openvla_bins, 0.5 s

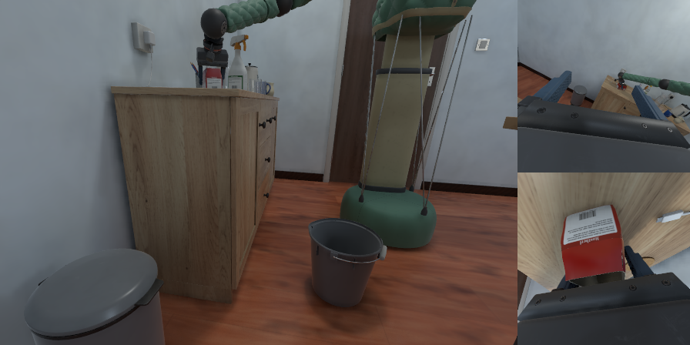R -191 -366 948, -19 66 73, -95 7 -31, 71. L 806 -717 408, -100 6 -5, -7 -45 89, 110. Camera 767, 3 -96 -29

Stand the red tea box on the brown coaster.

128 128 128 128 128 127 148 128 128 128 128 128 128 255
